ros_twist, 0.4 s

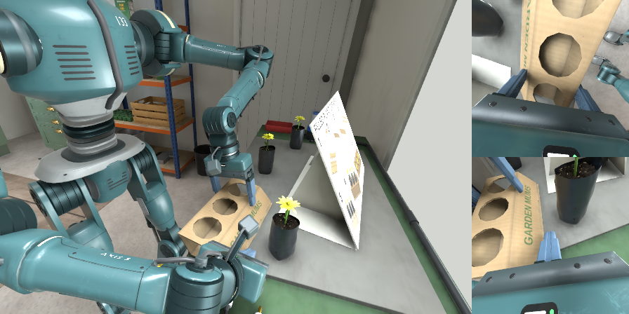R 524 -25 28, -5 81 -58, 100 7 1, 0. L 419 90 55, 21 3 -98, -98 -6 -21, 88. Base. Camera 650 -305 415, -45 76 -46, 85 52 3

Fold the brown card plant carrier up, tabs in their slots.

right_twist: {linear: {x: 0.001, y: -0.001, z: -0.003}, angular: {x: 0.00, y: 0.00, z: 0.00}}
right_gripper: {position: 0.000}
left_twist: {linear: {x: 0.038, y: 0.001, z: 0.006}, angular: {x: 0.00, y: 0.02, z: 0.00}}
left_gripper: {position: 0.086}
cmd_vel: {linear: {x: 0.000, y: 0.000}, angular: {z: 0.000}}
